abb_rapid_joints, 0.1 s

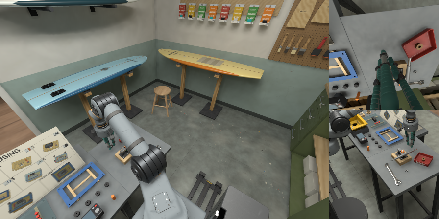R joints 31 -22 58 80 -13 48 -57, 635 -150 62, 1 0 -100, 58 -82 1, 25. Torso joints 828. Base. Camera -9 100 853, 46 -63 -63, -81 -59 0
MoveAbsJ [30.8,-21.8,57.9,80.5,-12.5,47.9,-56.9], vmax, fine, tool0;
g_MoveTo 25.4;
Set_torso [827.8];
Set_base [0.0,0.0,0.0];

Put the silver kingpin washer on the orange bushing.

MoveAbsJ [32.8,-22.8,49.9,85.2,-13.2,52.2,-63.6], vmax, fine, tool0;
g_MoveTo 13.5;
